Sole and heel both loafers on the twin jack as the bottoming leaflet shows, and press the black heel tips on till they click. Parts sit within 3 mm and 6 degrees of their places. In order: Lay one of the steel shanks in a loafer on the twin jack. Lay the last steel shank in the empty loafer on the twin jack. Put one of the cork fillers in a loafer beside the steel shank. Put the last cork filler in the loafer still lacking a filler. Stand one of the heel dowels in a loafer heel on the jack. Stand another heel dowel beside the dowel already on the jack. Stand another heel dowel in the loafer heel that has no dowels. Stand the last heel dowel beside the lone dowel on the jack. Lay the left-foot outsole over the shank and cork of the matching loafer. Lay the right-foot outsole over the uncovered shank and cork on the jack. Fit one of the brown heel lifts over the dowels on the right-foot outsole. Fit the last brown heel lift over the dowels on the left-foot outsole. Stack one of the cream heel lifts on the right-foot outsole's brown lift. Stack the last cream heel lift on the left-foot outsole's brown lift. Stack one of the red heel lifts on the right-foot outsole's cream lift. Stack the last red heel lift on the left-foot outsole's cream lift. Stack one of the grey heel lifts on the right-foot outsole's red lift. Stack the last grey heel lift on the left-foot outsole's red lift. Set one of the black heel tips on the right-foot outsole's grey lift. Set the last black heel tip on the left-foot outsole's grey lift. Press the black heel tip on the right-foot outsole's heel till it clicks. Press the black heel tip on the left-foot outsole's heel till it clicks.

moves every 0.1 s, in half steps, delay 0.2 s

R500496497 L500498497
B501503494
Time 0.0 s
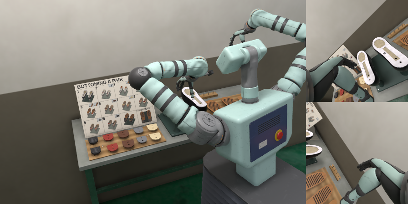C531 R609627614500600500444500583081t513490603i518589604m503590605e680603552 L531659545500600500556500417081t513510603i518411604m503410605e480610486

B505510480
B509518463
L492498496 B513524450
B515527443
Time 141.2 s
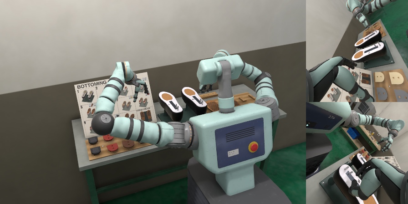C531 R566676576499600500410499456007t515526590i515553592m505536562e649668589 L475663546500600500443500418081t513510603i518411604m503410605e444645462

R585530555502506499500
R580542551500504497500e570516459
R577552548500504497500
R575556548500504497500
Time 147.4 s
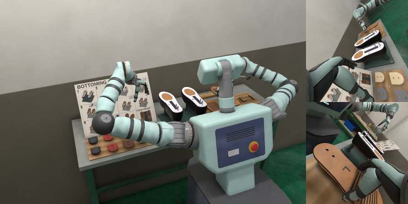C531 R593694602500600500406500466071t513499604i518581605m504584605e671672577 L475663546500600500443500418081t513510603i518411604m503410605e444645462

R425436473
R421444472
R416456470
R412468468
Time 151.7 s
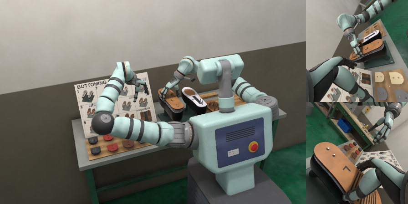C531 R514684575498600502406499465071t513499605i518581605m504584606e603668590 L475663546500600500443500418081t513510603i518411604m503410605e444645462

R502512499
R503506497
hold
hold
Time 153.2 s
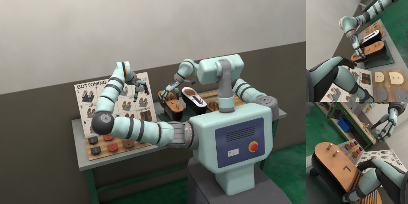C531 R514687575498600503406499466077t512496604i518585605m503588605e603670590 L475663546500600500443500418081t513510603i518411604m503410605e444645462

Ri500502500
Ri500501500m500499500
Rm500499500
hold
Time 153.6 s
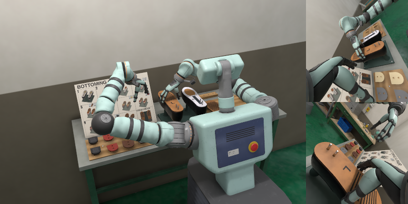C531 R514687575498600503406499466081t512490603i518589604m503589605e603670590 L475663546500600500443500418081t513510603i518411604m503410605e444645462

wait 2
R503484497
R504462499
R518448503
R543446512
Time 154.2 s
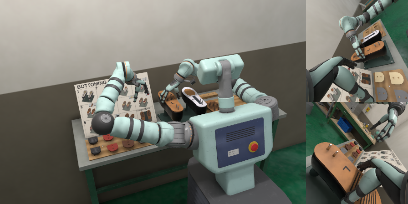C531 R514685575498600503406499465081t512490603i518588604m503589605e603668590 L475663546500600500443500418081t513510603i518411604m503410605e444645462

R569458522499500498500
R589480528
R599494530
R603498532499500498500
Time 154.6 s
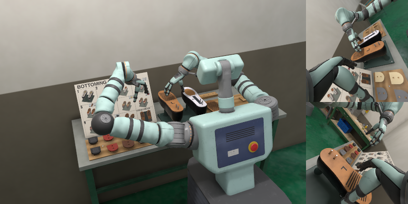C531 R525676579498600502406499466081t512490603i518588604m503588605e614664592 L475663546500600500443500418081t513510603i518411604m503410605e444645462

R603498532e587516499
R602498531497500497500
R602500531
R603504532
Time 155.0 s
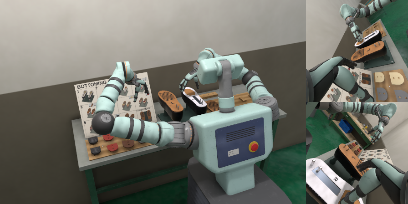C531 R547675586498600502406499466081t512490603i518588604m503588605e634667592 L475663546500600500443500418081t513510603i518411604m503410605e445645462

R599516530
R592536528497500497500
R580558523
R565576520
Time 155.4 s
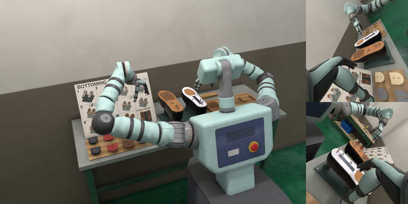C531 R568678593499600501406499466081t512490603i518588604m503588605e654670587 L475663546500600500443500418081t513510603i518411604m503410605e445645462

R554584516
R547590514
R542586510
R535576508
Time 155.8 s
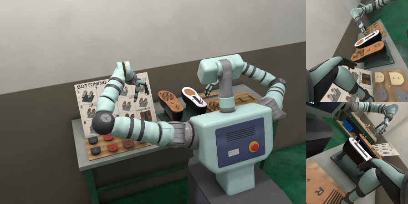C531 R581696597499600500406499466081t512490603i518588604m503588605e667677580 L475663546500600500443500418081t513510603i518411604m503410605e444645462

R522560505
R511544501
R503526497
hold
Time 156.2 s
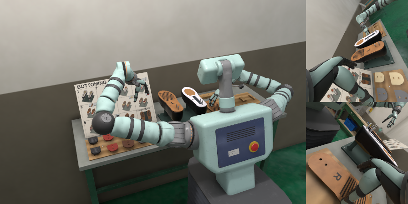C531 R588712599500600500406500466081t512490603i518588604m503588605e671682575 L476663546500600500443500418081t513510603i518411604m503410605e444645462

hold
hold
hold
hold
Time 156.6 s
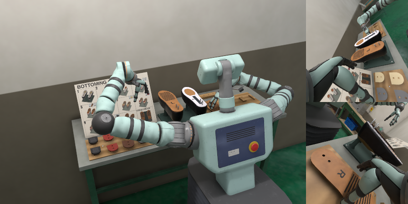C531 R588714599500600500406500466081t512490603i518588604m503588605e672683575 L475663546500600500443500418081t513510603i518411604m503410605e444645462

R499498498
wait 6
R499512498
R499526498499502498500
R499526498
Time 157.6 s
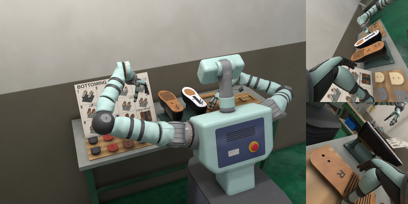C531 R587714599500600500406500466081t512490603i518588604m503588605e671684575 L475663546500600500443500418081t513510603i518411604m503410605e444645462

R502520499
R502510499
hold
hold
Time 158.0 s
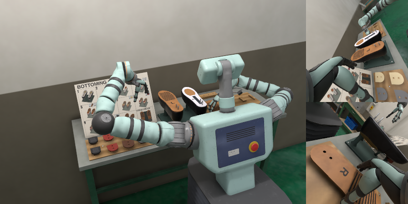C531 R587720599501600499406500467081t512490603i518588604m503588605e671686575 L475663546500600500443500418081t513510603i518411604m503410605e444645462

Rt500507501i500497501m500498500
Rt500509501i500495501m500496500
Rm500496500
Rt500506500i500496500m500495500
Rt500499500i500496500m500495500
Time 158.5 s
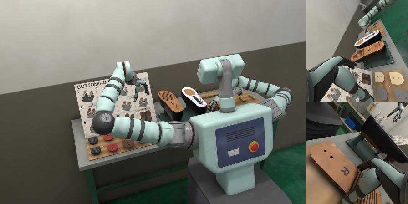C531 R587720599501600499406500467076t512496604i518584606m503586605e671686575 L475663546500600500443500418081t513510603i518411604m503410605e444645462

Rt500501500i500499500m500499500
Rt500509501i500497501m500498500
Rt500518501i500494501m500498500
R500494497t501521501i500489502m500495501
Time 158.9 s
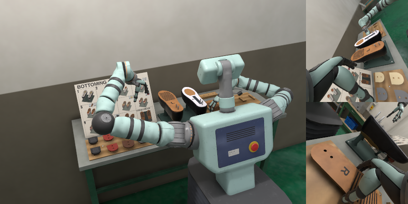C531 R587720599501600499406500467074t513496604i518582605m503584605e671686575 L475663546500600500443500418081t513510603i518411604m503410605e444645462

R500472497t501518500m500494500
R495448497i499488501m500492500
R484424493
R473408489
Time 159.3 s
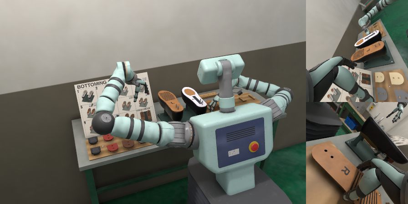C531 R587717599501600500406501467071t513500605i518582606m503585605e670684576 L475663546500600500443500418081t513510603i518411604m503410605e444645462

R467402488
R466404489
R464404488
R460406486
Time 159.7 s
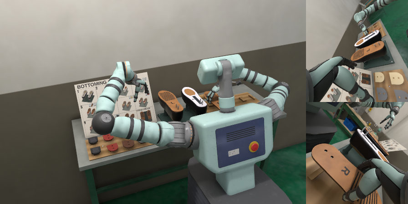C531 R581697597501600500406501467071t513499604i518581605m503584605e663676582 L475663546500600500443500418081t513510603i518411604m503410605e444645462

R447414482
R433430477t500518500
R419454473
R412474471
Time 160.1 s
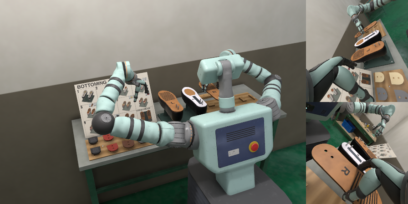C531 R570679594501600499406501467071t513499604i518581605m503584605e650667588 L475663546500600500443500418081t513510603i518411604m503410605e444645462

R417488474
R431498478
R456506484e457516507
R480512491e480520504
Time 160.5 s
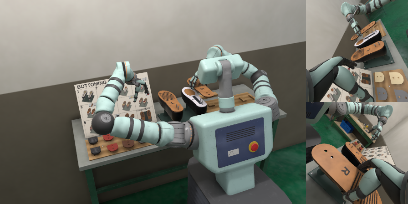C531 R551674589502600499406501467071t513500604i517581605m503584605e634665592 L475663546500600500443500418081t513510603i518411604m503410605e444645462

R495508497
R502500499500498503500
hold
R503498497501500502500
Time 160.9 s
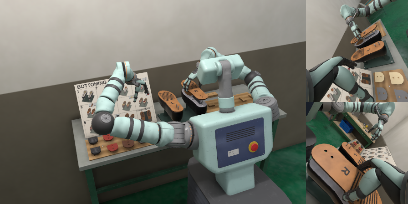C531 R547676587501600499406501466071t513500604i517581605m503584605e631667593 L475663546500600500443500418081t513510603i518411604m503410605e445645462

hold
hold
hold
hold
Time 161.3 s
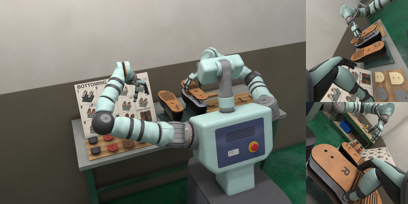C531 R547676587500600500406500466071t513500604i518581605m503584605e631667593 L475663546500600500443500418081t513510603i518411604m503410605e445645462

hold
hold
Rt499518500i500490501
hold
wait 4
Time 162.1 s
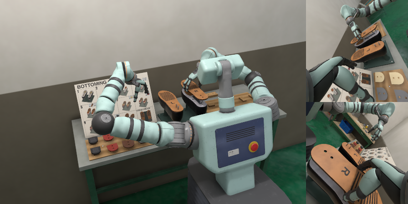C531 R547676587500600500406500466071t512500604i518581605m503584605e631667593 L475663546500600500443500418081t513510603i518411604m503410605e445645462

R506506498500502500500
R507512497499504498500
R506512498
R503512500
R502512499
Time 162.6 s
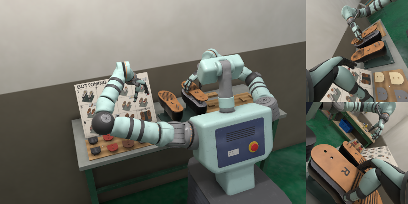C531 R547679587501600499405500468071t512500604i518581605m503584605e632669593 L475663546500600500443500418081t513510603i518411604m503410605e445645462

R503510497
R503510497
R502510499t501518501
hold
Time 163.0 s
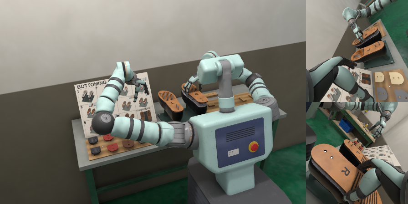C531 R547682587501600499405500468071t511500604i518581605m503584605e633671593 L475663546500600500443500418081t513510603i518411604m503410605e445645462

hold
R503496497
hold
hold
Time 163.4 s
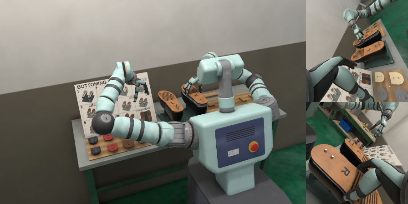C531 R547683587501600499405500468071t512499605i518581605m503584605e633671593 L475663546500600500443500418081t513510603i518411604m503410605e445645462

R502506499
R502514499
R503516497t502518500m500493501
R503512497
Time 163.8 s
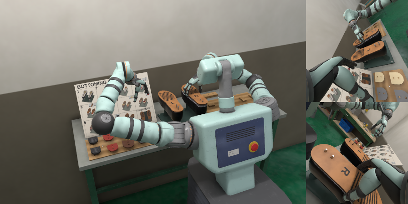C531 R547685587501600499405501468071t512499605i518581605m503584605e633673593 L475663546500600500443500418081t513510603i518411604m503410605e444645462

hold
R502500499
hold
hold
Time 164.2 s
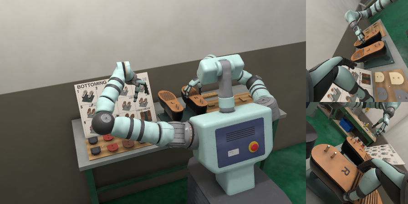C531 R547687587501600499405501468071t512500605i518581605m503584605e634674592 L475663546500600500443500418081t513510603i518411604m503410605e445645462

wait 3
Rt500509501i500495501m500496500 Lt500495501i500505501m500505500
Rt499500500i500499500m500499500
Rt500499500i500501500m500501500 Li500505501m500505500
Rt500499500i500502500m500502500 Lt500498500m500501500
Rt500499500i500502500m500503500 Lt500490501i500506501m500503500
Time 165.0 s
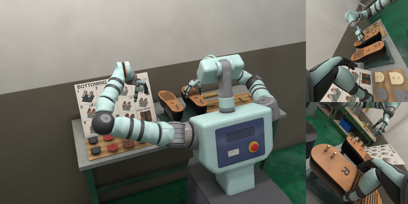C531 R547687587501600499405501468074t512497604i518583605m503585605e634674592 L475663546500600500443500418077t513506604i518416605m503415605e444645462

Rt500498500i500503500m500503500 Lt500498500i500502500
Rt500493499i500504499m500503500 Lt500492501i500504500m500503500
Lt500503499i500498499
hold
Rm501500500
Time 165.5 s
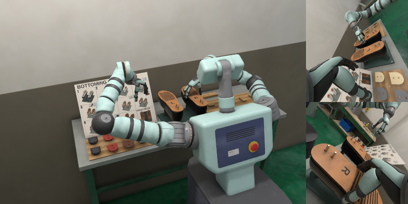C531 R547687587501600499405500468081t512491604i518587605m503589605e634674592 L475663546500600500443500418067t513499605i518421606m504418605e444645462

Lt500502500
hold
hold
Rm499500500
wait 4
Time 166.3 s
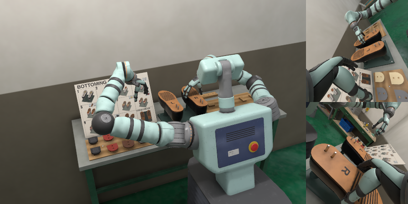C531 R547687587501600499405500468081t512490603i518588604m503589605e634674592 L475663546500600500443500418072t513503604i518418605m504418605e444645462

R504486499 L497494497500504500500
R504464499 L489490496500508500500
R514448499501506502500 L475510497500514500500
R534444501501512502500 L460552499501522502500
R560454501500520500500 L455580498501528502500
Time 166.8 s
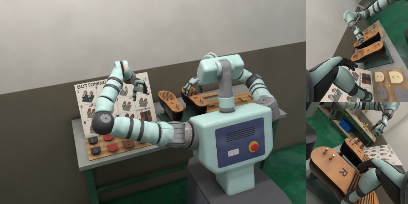C531 R548681587500600499405500470081t512490603i518588604m503589605e634670592 L472664546501600500438500422072t513503604i518418605m504418605e444645462

R582474503500528500500 L452588498498530501500
R593490504500532500500 L452590498500530503500
R597492506499534498500 L452590498501530502500
R596486505499534498500 L451590496501530502500
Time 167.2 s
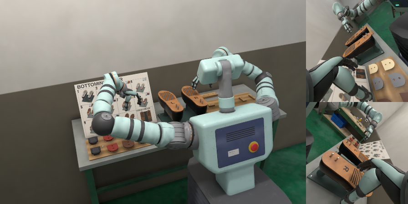C531 R564675588500600500401500489081t512490603i518588604m503589605e650668589 L461683547500600500422500437072t513503604i518418605m504419605e444646462

R595482503499532498500 L449590497500530503500
R589480502502530499500 L455584498500528503500
R579480503502528499500 L463576499498524501500e487548531
R564482503499522498500 L476560499498516501500e492534525
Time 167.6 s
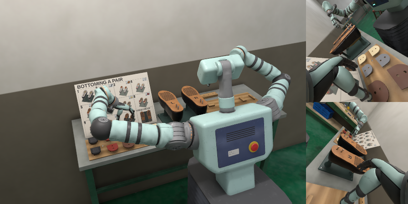C531 R584671589499600501401499513081t512490603i518588604m503589605e670665577 L450703547501600500410501456072t513503604i518418605m504419605e440657467

R545486502499514498500 L492544499e494528512
R528490500499508498500 L499526498
hold
L502498499501500502500
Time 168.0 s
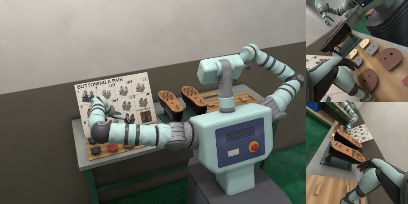C531 R595669590500600500403500525081t512490603i518588604m503589605e679661569 L447714547500600500407500463072t513503604i518418605m504419605e439662470

L502496499
hold
hold
hold
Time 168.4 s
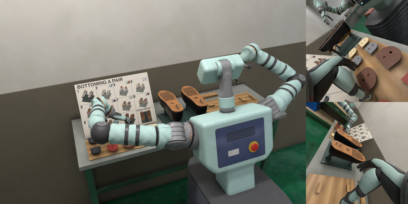C531 R595669590500600500403500525081t512490603i518588604m503589605e679661569 L446714547500600500407500463072t513503604i518418605m504419605e439662470

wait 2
L503512500
L505526503
L504528502
L502520499500498500500
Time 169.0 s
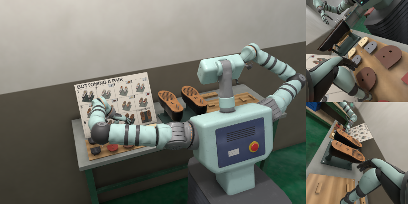C531 R595669590500600500403500525081t512490603i518588604m503589605e679661569 L447718547500600500407500463072t513503604i518418605m504419605e439664471

L502508499
hold
hold
Lt500497500i500504500m500503500
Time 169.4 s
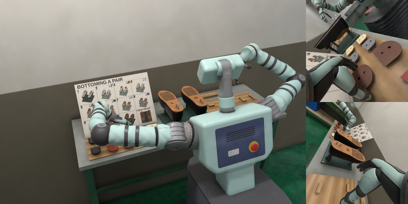C531 R595669590500600500403500525081t512490603i518588604m503589605e679661569 L447721547500600500408500462072t513503604i518418605m504419605e439665471

Lt500495500i500506500m500505500
Lt500495500i500506500m500505500
Lt500495500i500506500m500505500
Lt500495500i500506500m500505500
Lt500495500i500506500m500505500
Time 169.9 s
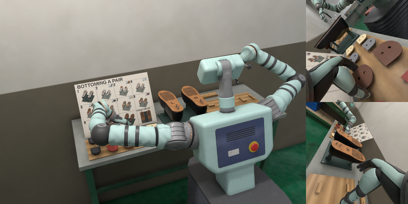C531 R595669590500600500403500525081t512490603i518588604m503589605e679661569 L447721547500600500408500462061t513498605i518425605m504424605e439665471

Lt499500500i500501500m500502500
Lt500494500i500504500
Lt500488500i500507500m500502500
Lt501483500i500509500m500504500
L503494497t501485500i500509500
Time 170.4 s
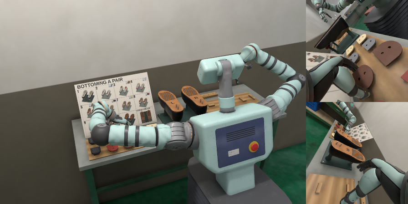C531 R595669590500600500403500525081t512490603i518588604m503589605e679661569 L447721547500600500408500462057t513496604i518427605m504426605e439665471

L506474498t501485499i500511499m500506499
L516452500i499511500
L539438504
L563434508
L574432512500502500500
